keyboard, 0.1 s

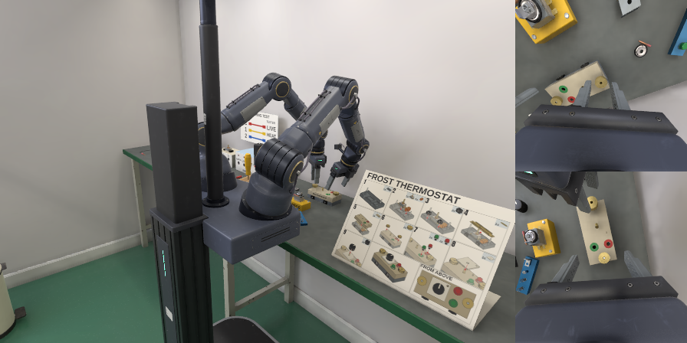R 340 523 1387, -24 91 34, 85 3 53, 86. L 264 529 1482, 0 100 0, -16 0 99, 36. Base. Camera 612, 0 31 95, 100 0 0

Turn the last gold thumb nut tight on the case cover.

R> a1 f3 i1 q2
